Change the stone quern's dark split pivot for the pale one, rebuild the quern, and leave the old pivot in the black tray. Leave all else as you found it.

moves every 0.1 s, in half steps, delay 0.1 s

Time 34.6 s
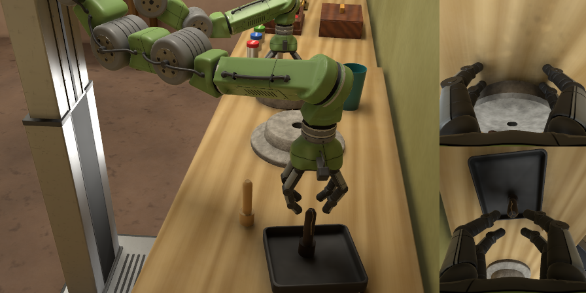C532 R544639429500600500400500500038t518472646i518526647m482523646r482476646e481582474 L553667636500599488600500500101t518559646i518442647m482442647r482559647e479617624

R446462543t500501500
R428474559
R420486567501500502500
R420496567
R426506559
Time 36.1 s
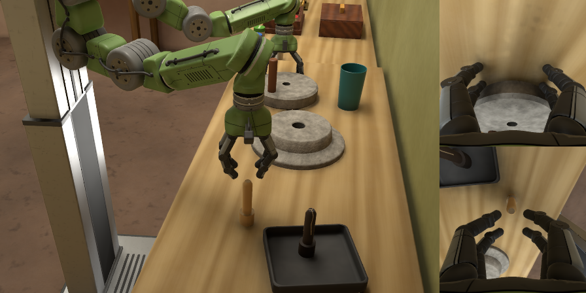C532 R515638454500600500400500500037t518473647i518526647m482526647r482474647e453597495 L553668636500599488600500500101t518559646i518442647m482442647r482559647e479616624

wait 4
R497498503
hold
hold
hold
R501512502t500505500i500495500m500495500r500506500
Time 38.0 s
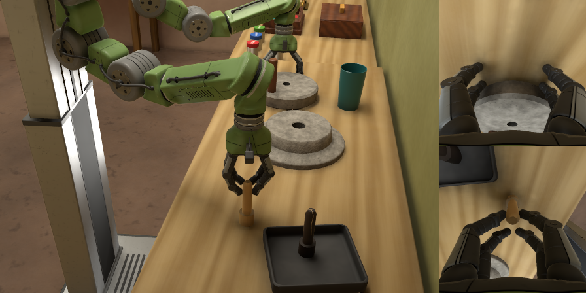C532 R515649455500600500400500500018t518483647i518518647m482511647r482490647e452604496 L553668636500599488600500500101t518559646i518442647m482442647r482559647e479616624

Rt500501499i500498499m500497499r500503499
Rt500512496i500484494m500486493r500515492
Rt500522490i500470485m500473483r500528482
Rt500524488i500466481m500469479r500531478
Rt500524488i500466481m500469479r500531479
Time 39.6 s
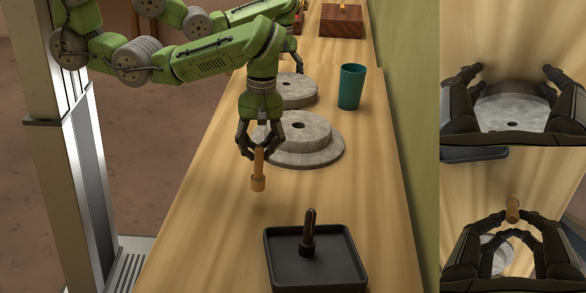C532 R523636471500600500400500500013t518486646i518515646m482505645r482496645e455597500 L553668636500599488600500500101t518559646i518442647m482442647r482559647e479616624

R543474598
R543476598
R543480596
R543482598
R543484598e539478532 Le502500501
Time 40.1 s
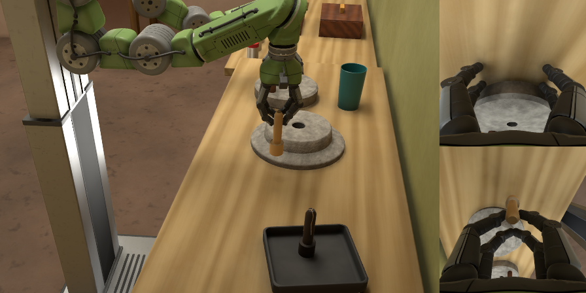C532 R535630498500600500400500500013t518486646i518515646m482505645r482496645e462593508 L553668636500599488600500500101t518559646i518442647m482442647r482559647e479616624

R543484598e541472534
R543486598e540468536 Le502500501
R543488596e540466536 Le504502501
R538492587e542478536
R535496575e539490532
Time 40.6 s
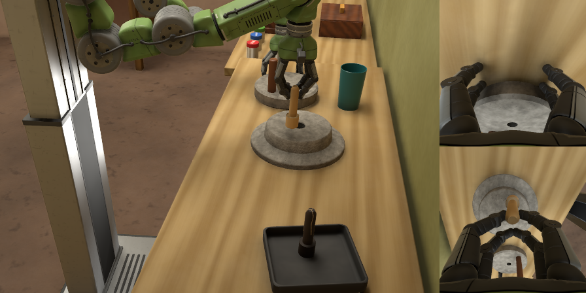C532 R548627524499600500400499500013t518486646i518515646m482505645r482496645e473585517 L553668636500599488600500500101t518559646i518442647m482442647r482559647e479617624

R526504559
R519510542
R508516521
R501520504
R497518497
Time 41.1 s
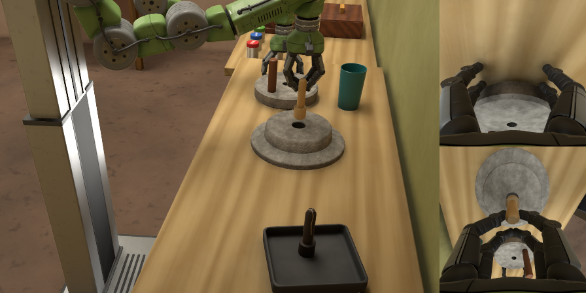C532 R554629537499600500400499500013t518486646i518515646m482505645r482496645e480585524 L553668636500599488600500500101t518559646i518442647m482442647r482559647e479618624

R496512495
R497506497
R498504499
hold
hold
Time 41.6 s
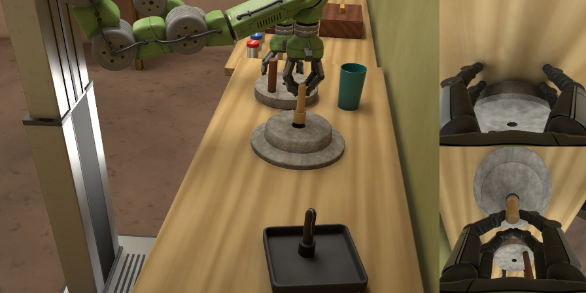C532 R554632537500600500400500500013t518486646i518515646m482505645r482496645e479587524 L553668636500599488600500500101t518559646i518442647m482442647r482559647e479618624

R497498497
hold
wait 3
R495498497
hold
R497498497
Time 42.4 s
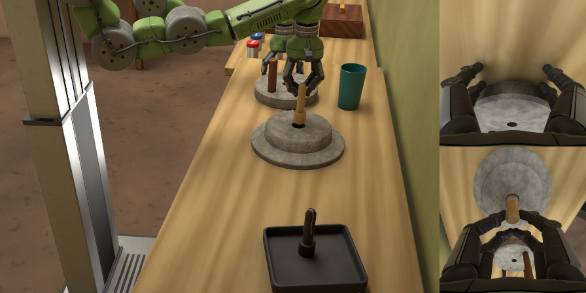C532 R554632537500600500400500500013t518486646i518515646m482505645r482496645e479587524 L553668636500599488600500500101t518559646i518442647m482442647r482559647e479618624

hold
hold
R496506501498500501500
R497512505496500499500
R499512502
R498510499
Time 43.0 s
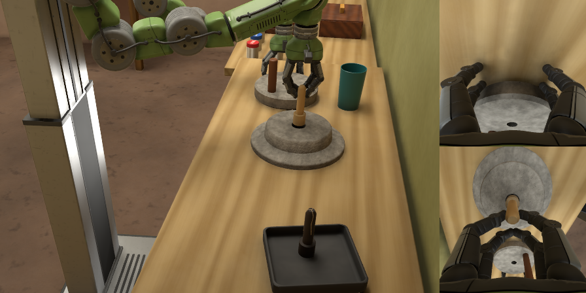C532 R554634537500600498400500500013t518486646i518515646m482505645r482496645e479588524 L553668636500599488600500500101t518559646i518442647m482442647r482559647e479618624

R495512497
R495512497501500502500
R495512497
R498510499
R498508499
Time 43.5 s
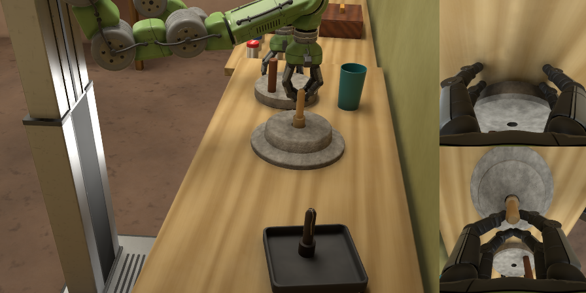C532 R553637537499600498400499500013t518486646i518515646m482505645r482496645e479590524 L553668636500599488600500500101t518559646i518442647m482442647r482559647e479617624

hold
R495504497
hold
Rt500520491i500470484m500473483r500527483
R497500497t500507497i500489496m500490495r500510495
R497496497t500499500i500500501m500501500r500499500
R497494497t500499500i500501500m500501500r500499500
R497492497t500499500i500501500m500501500r500499500
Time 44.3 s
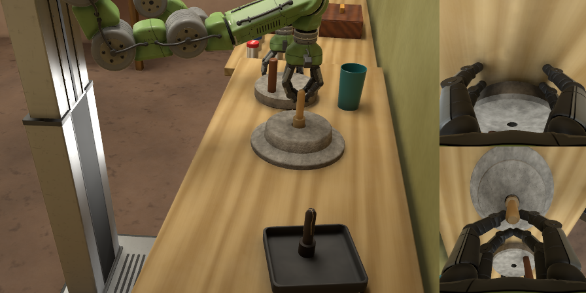C532 R553637537499600498400499500017t518484646i518516647m482507646r482494646e479590524 L553668636500599488600500500101t518559646i518442647m482442647r482559647e479618624

R498488499t500499499i500502499m500501499r500499499
R496482499t500495500i500505499m500507500r500493500
R497470497t500491500i500508499m500513500r500485500
R496458495502500499500t500493501i500506500m500513501r500486501
R498454494t500498501i500501501r500490501
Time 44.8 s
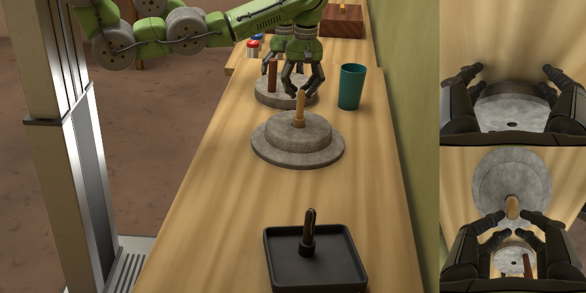C532 R553633537499600498400499500027t518478646i518521646m482513646r482488646e479587524 L553668636500599488600500500101t518559646i518442647m482442647r482559647e479618624

R497458497502500499500t500502501
R498474499502500499500t500502500
hold
hold
hold
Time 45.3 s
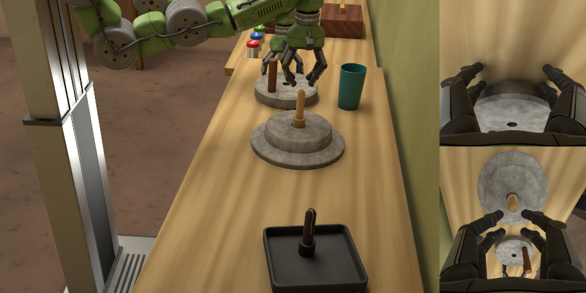C532 R553625537500600500400500500029t518477647i518522647m482522646r482478647e480583524 L553668636500599488600500500101t518559646i518442647m482442647r482559647e479618624

R497502497t500503500i500496499m500498500r500503500
Rt500505500i500494499m500496500r500505500
R495502497t500505500i500494500
R495502497t500505500i500495500m500496500r500505500
Rt500505500i500496500m500496500r500505500
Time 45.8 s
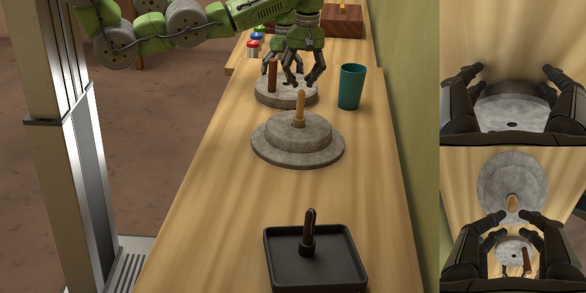C532 R553626536500600500400500500019t518482647i518517647m482519646r482482647e480583524 L553668636500599488600500500101t518559646i518442647m482442647r482559647e479618624

R498502499t500505500i500495500m500496500r500505500
R498504499t500505500i500495500m500496500r500505500
R497504497t500505500i500495500m500496500r500505500
R497506497t500505500i500495500m500496500r500505500
R495510497t500505500i500495500m500496500r500505500
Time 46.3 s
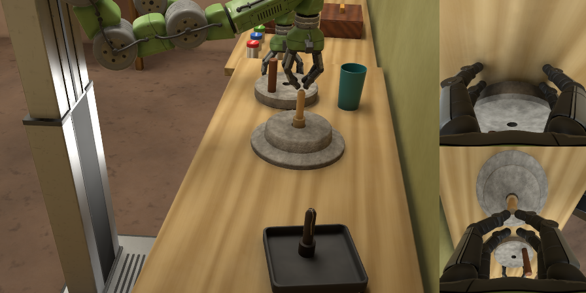C532 R553627536500600500400500500004t518490647i518510647m482513646r482489647e479584524 L553668636500599488600500500101t518559646i518442647m482442647r482559647e479618624

R496514499t500505500i500495500m500496500r500505500
R496518499501500502500i500496500m500496500r500505500
R496528499m500496501r500503500
R498532499t500500499i500499499m500495500
R498532499t500505497i500491496m500494497r500507496
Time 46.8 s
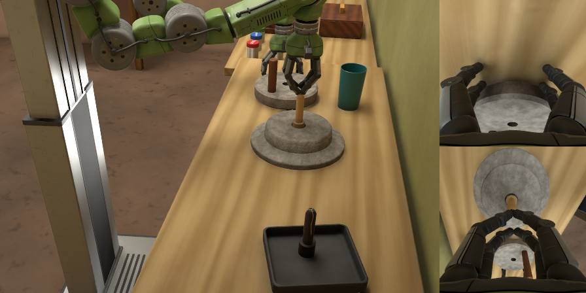C532 R553632536499600500400499500000t518494647i518508647m482508647r482494647e479587524 L553668636500599488600500500101t518559646i518442647m482442647r482559647e479617624

R496532499501500502500t500507497i500489495m500492495r500510495
R495530497
R493534498503500503500
R493540498504500505500
R493544496
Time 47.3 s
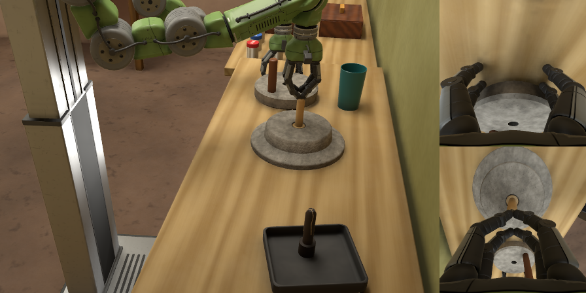C532 R553634536500600500400500500000t518494646i518508647m482508646r482496646e480589524 L552667636500599488600500500101t518559646i518442647m482442647r482559647e479617624

hold
hold
R493534498
R493526498504500505500
R495516497503500503500
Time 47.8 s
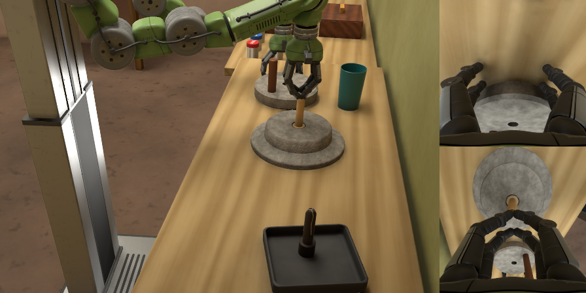C532 R554634536500600499400500500000t519494646i518509646m482508646r482496646e480588524 L553668636500599488600500500101t518559646i518442647m482442647r482559647e479617624

R496508499502500501500
R496506499
hold
hold
R495492497502500499500t500502499i500494498m500498499r500503499
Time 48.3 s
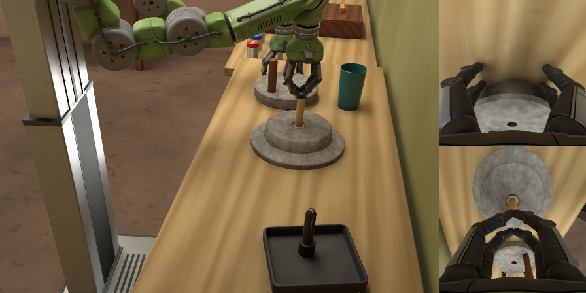C532 R554634537500600499400500500000t519494647i518508647m482508646r482496646e480588524 L553668636500599488600500500101t518559646i518442647m482442647r482559647e479618624

R494478502t500480503i500516502m500519503r500480503
R497472518504500499500t500456502i500541502m500542502r500460503
R497478540504500501500t500453500i500549500m500548500r500452501
R496502566506500500500t500466497i500538498r500461498
R498526584506500500500i500520497
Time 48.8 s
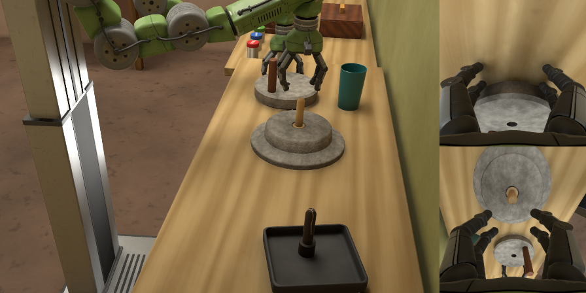C532 R554629543500600501400500500079t519451649i518546649m482548649r482457650e480586525 L553668636500599488600500500101t518559646i518442647m482442647r482559647e479618624

R497544590506500500500
R497552590508500500500
R498556580508500498500
R499556567508500498500
R497552553508500498500
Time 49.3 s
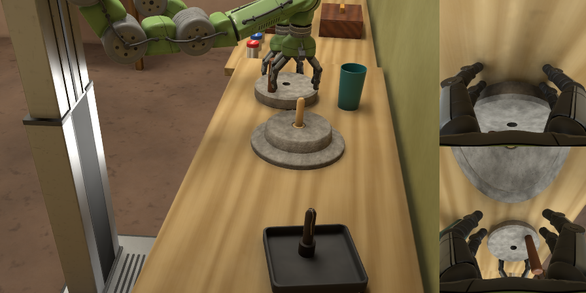C532 R554643566499600507400499500101t519441647i518559647m482558647r482442647e482593535 L553668636500599488600500500101t518559646i518442647m482442647r482559647e479618624

R497546540
R497538524506502498500
R497530511
R498516501
R498504499
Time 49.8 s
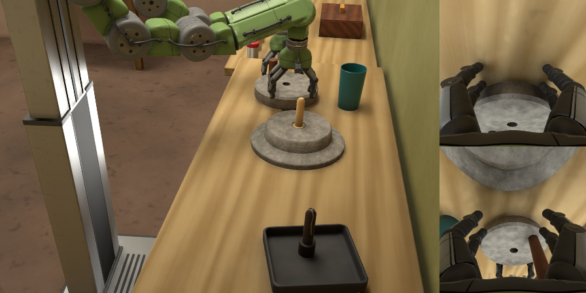C532 R554653575500599511400499500102t519441647i518559647m482558647r482442647e482598538 L553668636500599488600500500101t518559646i518442647m482442647r482559647e479618624

hold
hold
R497518505
R498538513
R497548511 L499498498
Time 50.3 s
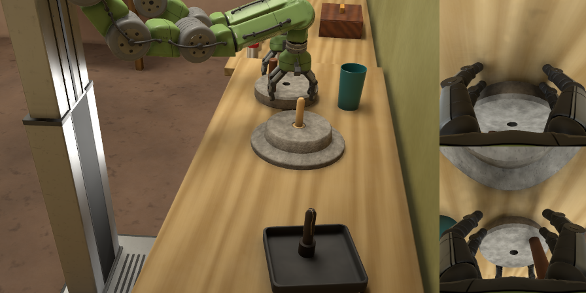C532 R554657576500599511400500500102t519441647i518559647m482558647r482441647e482599538 L553668636500599488600500500101t518559646i518442647m482442647r482559647e479618624

R498548507e502510501 L501496498e504484501
R499540502e502504501 Le504486501
R498526501e502502501 L498496494
R494514508e504500505 L498498486
R495500518501498498500 L498498478
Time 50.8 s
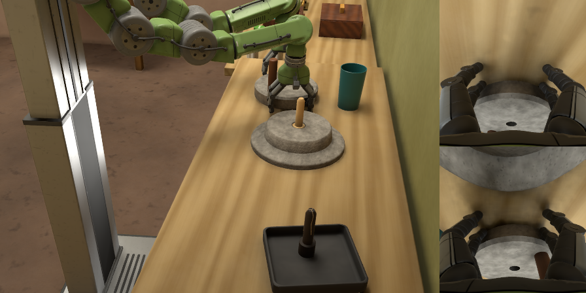C532 R554667578500599511400499500102t519441647i518559647m482558647r482441647e483601540 L554667636500599488600500500101t518559646i518442647m482442647r482559647e479616624

R496494522 L498500473
R495492524 L498500473r500499500
R495490526502498499500r500503500 L500500473498502499500
R494490529m500495501r500506500 L502502470m500505501r500495501
R493488527m500492502r500508501 L501502468m500507501r500493501
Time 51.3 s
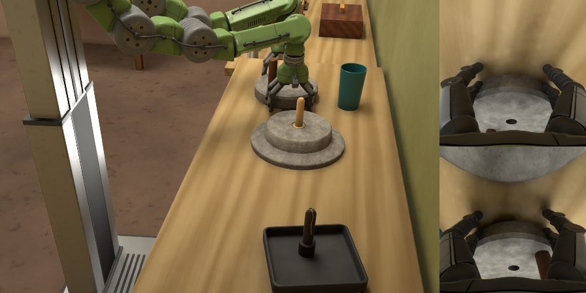C532 R554667581500600510400500499102t519441647i518559647m482565645r482435645e483600542 L554667633500599490600500500101t518559646i518442647m482435645r482565645e479616623

R493488525m500490502r500510501 Lm500510502r500490502
Rm500488503r500512502 Lm500512503r500489502
Rm500487503r500514502 Lm500514503r500487502
Rm500485503r500515503 Lm500515503r500486503
R493488527m500484503r500516503 L499500469m500516503r500484503
R494486531m500482503r500518503 L499500467m500518503r500483503
Rm500481503r500519503 L501500466m500519503r500482503
Rm500479503r500520503 L501498466495502497500m500520503r500480503
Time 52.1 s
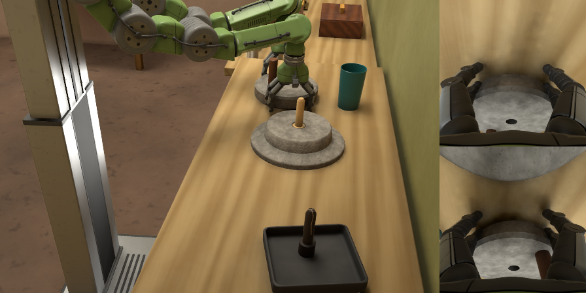C532 R554667581500600509400500500102t519441647i518559647m482566645r482434645e483600542 L554667633500600490600500500101t518559646i518442647m482434645r482566645e479616622

Rm500478503r500522503 Lm500522503r500479503
R492484529m500476503r500523503 Lm500523503r500477503
R492482529m500475503r500524503 L501496466m500524503r500476503
Rm500474503r500525503 Lm500525503r500474503
R494482531506498498500m500472503r500527503 L501494466m500527503r500473503
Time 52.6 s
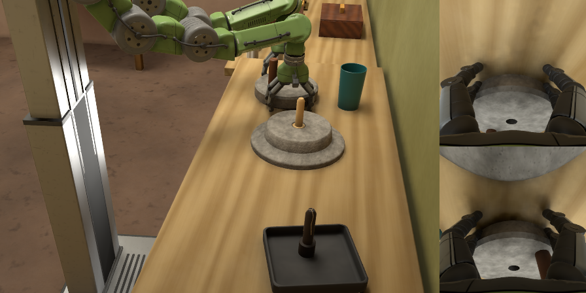C532 R554667581500600509400500500102t519441647i518559647m482566645r482435645e483600542 L554667633500600490600500500101t518559646i518442647m482435645r482566645e479616622

R493480531m500471503r500528503 Lm500528503r500472503
Rm500470502r500529503 L502492466m500529503r500470503
R494478531m500469502r500530503 Lm500530503r500469503
R494478529508498498500m500467502r500532503 L502490464m500531503r500468503
R494476529m500466502r500533502 Lm500532502r500467502
Rm500465502r500534502 L502490464m500533502r500465502
R494474531m500463501r500535501 L502488464m500535502r500464502
R493470531m500462501r500536501 L502484466493502496500m500536501r500463501
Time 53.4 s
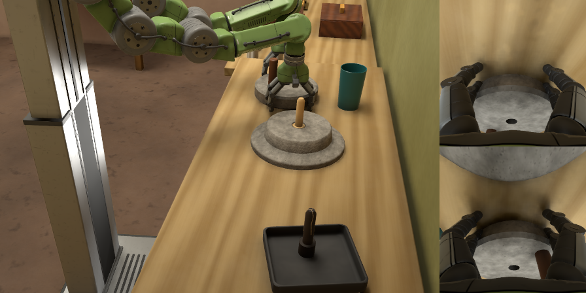C532 R554667581500600510400500499102t519441647i518559647m482566645r482435646e483600542 L554667633500600491600500500101t518559646i518442647m482435646r482565645e478616622

R493466531m500461501r500537501 L502480466m500537501r500462501
R494458531m500460500r500538501 L502472466m500538501r500461501
R493454531m500459500r500539500 L500468465m500539500r500460500
R493458531m500458500r500540500 L500474465m500540500r500458500
Rm500457499r500541500 Lr500457500
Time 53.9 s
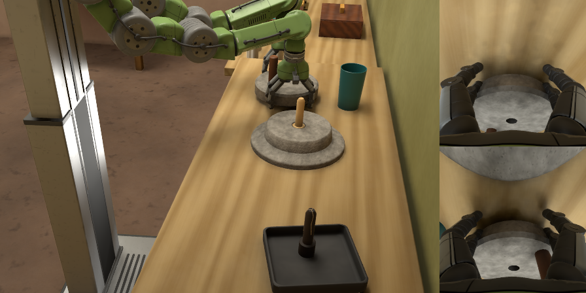C532 R554665581500600509400500499102t519441647i518559647m482565645r482435646e482600542 L554664633500600491600500500101t518559646i518442647m482435646r482565645e478616622

Rm500456499r500542499 Lm500542499r500456499
Rr500543499 Lr500455499
R495468533m500455499r500544499 L504484465m500543499
R494452531m500454499 L502468466r500454499
R492434529r500545499 L501448462m500544499
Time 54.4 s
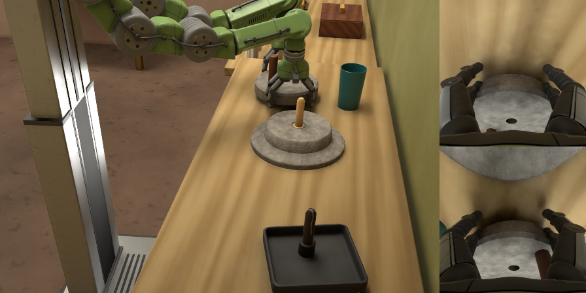C532 R554664581500600509400500499102t519441647i518559647m482565645r482435646e482600542 L554663633500600491600500500101t518559646i518442647m482436646r482565646e478615622

R495414524508494498500m500453499r500546499 L498428457493498496500r500453499
R496404516508490500500m500452499 L494416450493494496500m500545499r500452499
R499400502508488500500r500547499 L493410433493492496500
R499404488508486500500 L492412417491492497500
R499410475509486502500 L493420404491490498500m500546498
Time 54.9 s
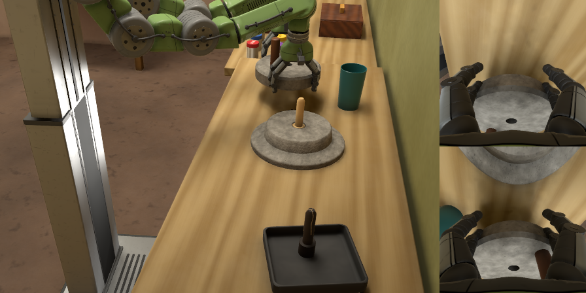C532 R555647576500600509400501493102t519441647i518559647m482565646r482435646e483595540 L552647628501600491600499506101t518559646i518442647m482435646r482565646e478609621

R499418467507486502500 L490426395491490498500m500547498
R496430459507486502500 L490434388491490498500
R496436457509486502500 L489438384491490497500
R495442456509486502500 L488444383491490497500
R495446454507486502500 L488448381489490497500
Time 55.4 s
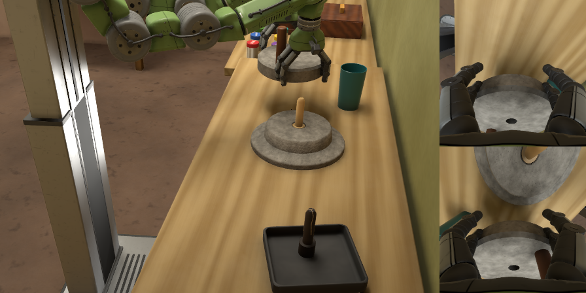C532 R558633558499600510402501482102t519441647i518559647m482565646r482435646e485588532 L549633609502600491598499517101t518559646i518442647m482435646r482565646e475599614

R494454452507486502500 L489452378489490497500
R496458451507486502500 L489454376491490497500
R495464449507486504500 L488458374491490497500
R495466449509486502500 L488462374491490497500
R496472451509488502500 L489464376491490497500
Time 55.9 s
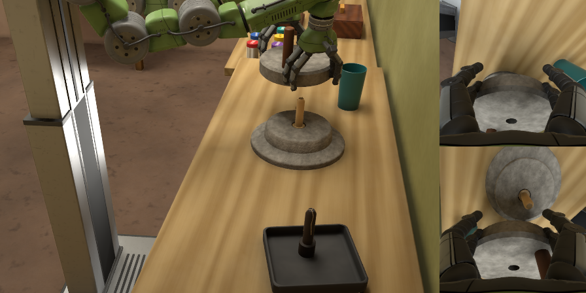C532 R561626536498600509404500471102t519441647i518559647m482564646r482435646e486581523 L546626586503600491596499529101t518559646i518442647m482435646r482564646e473593606

R496476451507488504500 L489466376489490497500
R495480454507488504500 L488472381489490497500
R494486460507488502500 L489478386491492497500
R492492473507490502500 L491484398490492495500
R491498484507492502500 L491486413488494495500
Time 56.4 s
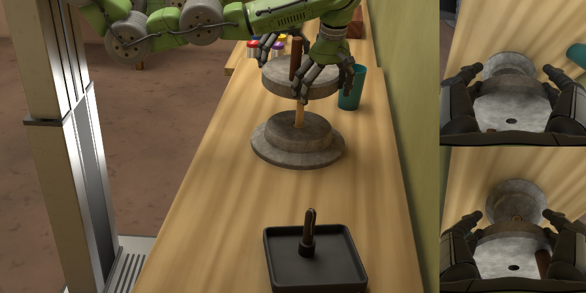C532 R564625515496600509408500461102t519441647i518559647m482565646r482435646e489577513 L544625562503600492592500538101t518559646i518442647m482435646r482564646e474590596

R488502503509494502500 L493490433488496495500
R489504518507496502500 L495492449490498495500
R488498529 L498488463
R486492537507498502500
hold
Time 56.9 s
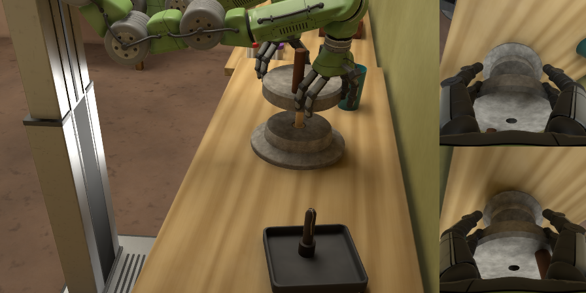C532 R565629508496600508409500457102t519441647i518559647m482565646r482436646e489578509 L543628555504600492591500542101t518559646i518442647m482436646r482565646e474592592

hold
hold
R486494537 L500482473
R487502539 L502490472
R485508540 L503496474
R484508538 L500496473490500495500
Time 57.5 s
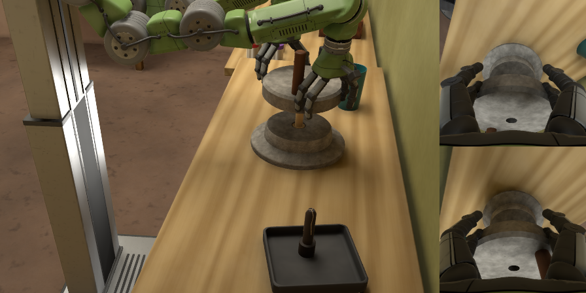C532 R565630508496600508410500457102t519441647i518559647m482565646r482436646e489579509 L543630555504600492591500542101t518559646i518442647m482436646r482565646e473593592

R484510538 L500496473
R484512538 L502498472
R484516538 L502502472
R484526538 L502510472
R484532536507500504500 L504516472
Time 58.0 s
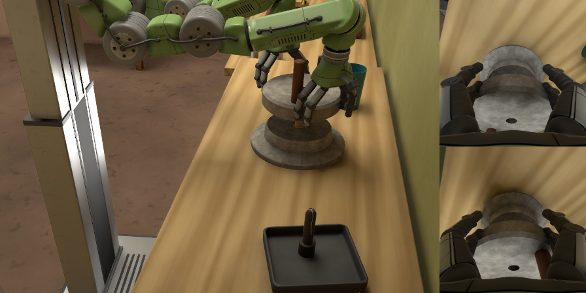C532 R565638508496600508410500457102t519441647i518559647m482565646r482435646e489584509 L543637555504600491591500542101t518559646i518442647m482435646r482564646e472598593

R484536536 L504520472
R484534536 L504518472
R484530538 L504514472
R484522538 L506506471
R484514536 L506498469
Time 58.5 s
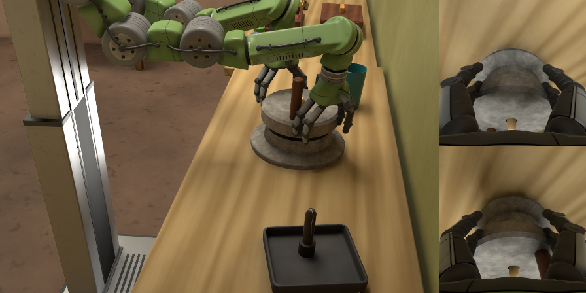C532 R565649508496600508410500457102t519441647i518559647m482565646r482435646e489589509 L543648555504600492591500542101t518559646i518442647m482436646r482564646e471603594

R484508536 L506492469
R484506536507500504500 L506488469
R482506537 L506486471
R482510537 L507488473493502496500
hold
